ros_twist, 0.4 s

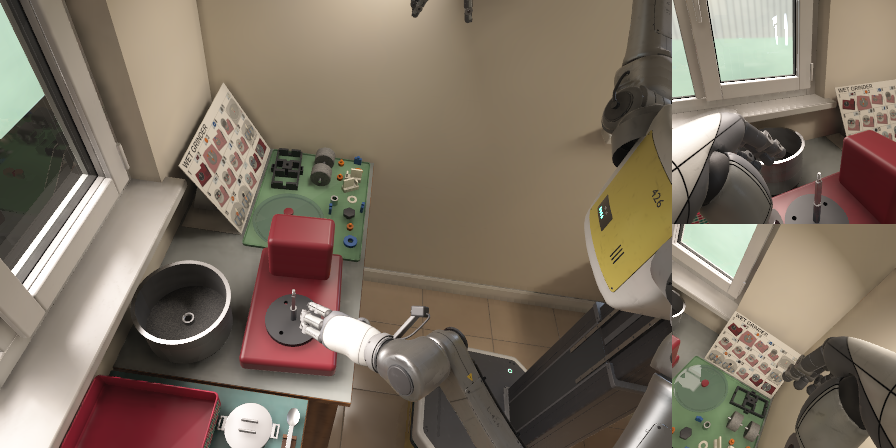R 508 -432 665, 0 0 -100, 100 0 0, 104, tips 9 -10 133, 25 112 135, 7 113 135, -11 113 131. L 601 198 313, 14 -58 -81, -99 1 -17, 104, tips 9 10 133, 25 -112 135, 6 -113 135, -11 -113 131. Base. Camera 588 630 1101, 6 -65 -76, -98 -19 8

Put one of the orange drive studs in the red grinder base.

right_twist: {linear: {x: -0.009, y: -0.004, z: 0.001}, angular: {x: 0.00, y: 0.00, z: 0.00}}
right_gripper: {position: 0.104}
right_thumb: {thumb_x: 0.000, thumb_y: 0.000, thumb_z: 0.000}
right_index: {index_x: 0.000, index_y: 0.000, index_z: 0.000}
right_middle: {middle_x: 0.000, middle_y: 0.000, middle_z: 0.000}
right_ring: {ring_x: 0.000, ring_y: 0.000, ring_z: 0.000}
left_twist: {linear: {x: -0.006, y: 0.000, z: 0.004}, angular: {x: 0.00, y: 0.00, z: 0.00}}
left_gripper: {position: 0.104}
left_thumb: {thumb_x: 0.000, thumb_y: 0.000, thumb_z: 0.000}
left_index: {index_x: 0.000, index_y: 0.000, index_z: 0.000}
left_middle: {middle_x: 0.000, middle_y: 0.000, middle_z: 0.000}
left_ring: {ring_x: 0.000, ring_y: 0.000, ring_z: 0.000}
cmd_vel: {linear: {x: 0.046, y: 0.011}, angular: {z: 0.019}}
